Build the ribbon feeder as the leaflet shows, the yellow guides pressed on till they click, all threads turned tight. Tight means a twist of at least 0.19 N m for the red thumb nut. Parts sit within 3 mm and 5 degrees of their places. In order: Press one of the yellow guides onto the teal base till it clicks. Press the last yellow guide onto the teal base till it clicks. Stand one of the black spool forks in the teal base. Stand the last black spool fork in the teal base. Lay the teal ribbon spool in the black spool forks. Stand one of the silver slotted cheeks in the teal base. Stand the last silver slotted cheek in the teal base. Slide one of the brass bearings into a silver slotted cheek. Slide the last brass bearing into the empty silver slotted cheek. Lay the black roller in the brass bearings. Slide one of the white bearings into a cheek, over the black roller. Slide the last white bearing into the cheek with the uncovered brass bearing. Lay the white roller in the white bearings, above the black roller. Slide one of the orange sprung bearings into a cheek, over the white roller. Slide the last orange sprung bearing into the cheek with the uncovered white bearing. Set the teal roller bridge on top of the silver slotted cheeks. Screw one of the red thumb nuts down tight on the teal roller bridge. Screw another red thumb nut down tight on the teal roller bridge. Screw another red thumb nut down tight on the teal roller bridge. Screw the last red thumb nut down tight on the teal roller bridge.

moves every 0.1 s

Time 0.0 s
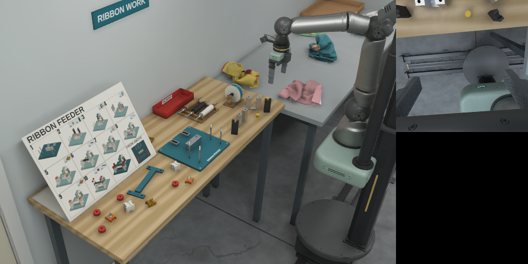C536 R589732673500600500558500581110e679671662

hold
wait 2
R500501500e500494500
Re499489500
Re499487500
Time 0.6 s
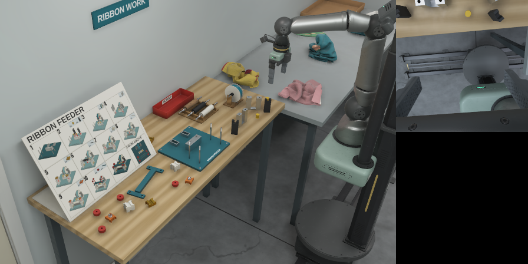C536 R589732673500600500558500581110e679668662

Re499487500
Re499485500
Re498483501
Re497481501
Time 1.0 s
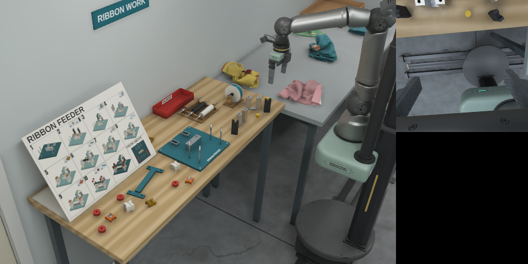C536 R589732673500600500558500581110e678661662

Re497480500
Re496480501
Re496480501
Re495480501
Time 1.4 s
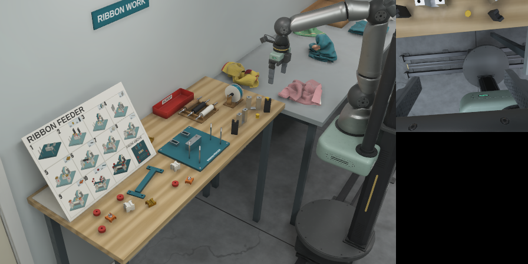C536 R589733673500600500558500581110e677653663

Re495480501
Re494480501
Re494481501
Re494483501
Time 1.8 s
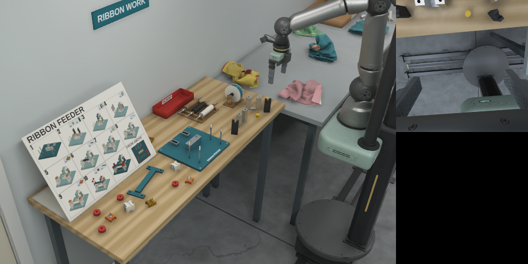C536 R589733673500600500558500581110e674644663

Re495485501
R500499500e496487501
Re496490501
Re497492501
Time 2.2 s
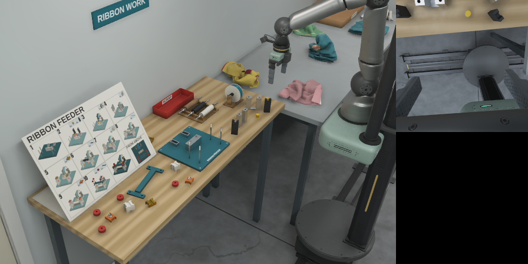C536 R589732673500600500558500581110e672638664

R500499500
hold
hold
hold
B500501500
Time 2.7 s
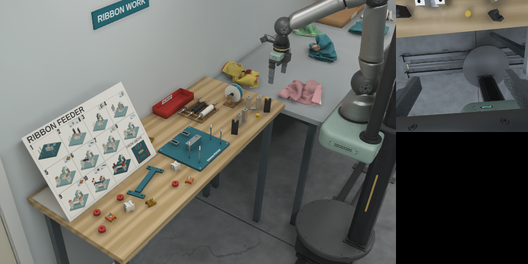C536 R590732673500600500558500581110e672637664

B500505500
B500513500
B500522500
B500530500
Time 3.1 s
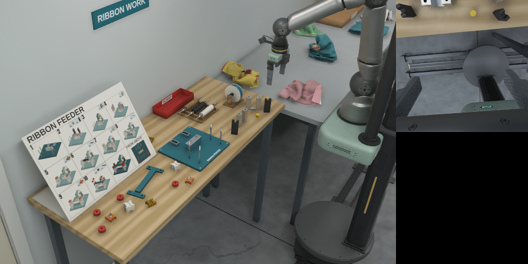C536 R586732668500600500558500581110e669637659

B500537500
B500544499
B500550499
B500555500
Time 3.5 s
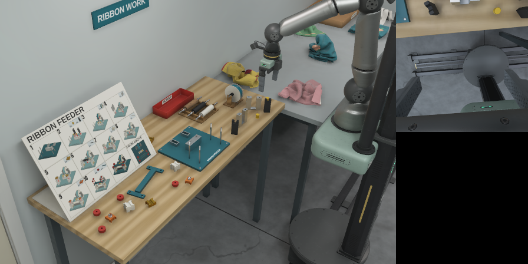C536 R575732653500600500559500581110e657637644

B500559500
B500563499
B500566499
B500568499
